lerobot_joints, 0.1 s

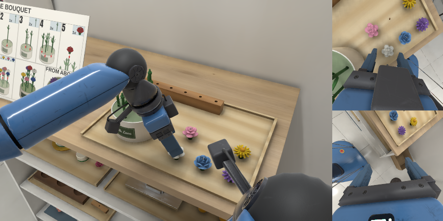R joints 8 -32 136 15 -79 104, 332 -196 985, 44 19 -88, 84 -42 34, 94. L joints -21 4 94 10 -77 -25, 498 19 912, 27 -28 -92, -71 -70 0, 59. Torso joints 804. Base. Camera 90 -211 1375, 67 40 -62, 51 -86 -1
{"right_j1.pos": 8.4, "right_j2.pos": -32.5, "right_j3.pos": 136.0, "right_j4.pos": 14.9, "right_j5.pos": -78.7, "right_j6.pos": 104.5, "right_grip.pos": 100, "left_j1.pos": -20.7, "left_j2.pos": 3.9, "left_j3.pos": 94.4, "left_j4.pos": 9.6, "left_j5.pos": -77.4, "left_j6.pos": -25.1, "left_grip.pos": 63, "t1.pos": 803.8, "forward.pos": 0.0, "left.pos": 0.0, "turn_left.pos": 0.0}

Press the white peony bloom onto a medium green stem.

{"right_j1.pos": 8.5, "right_j2.pos": -32.5, "right_j3.pos": 136.0, "right_j4.pos": 14.9, "right_j5.pos": -78.7, "right_j6.pos": 104.4, "right_grip.pos": 100, "left_j1.pos": -20.8, "left_j2.pos": 3.8, "left_j3.pos": 94.4, "left_j4.pos": 9.7, "left_j5.pos": -77.1, "left_j6.pos": -25.2, "left_grip.pos": 63, "t1.pos": 803.8, "forward.pos": 0.1, "left.pos": 0.0, "turn_left.pos": 0.0}
